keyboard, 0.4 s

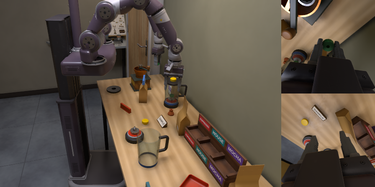R 174 496 1036, 0 100 0, 97 0 -25, 58. L 135 544 1562, 0 100 1, 66 -1 75, 29. Base. Camera 746, 1 46 89, 100 -1 0

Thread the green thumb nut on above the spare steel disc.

L> d12 s91 q7 x29
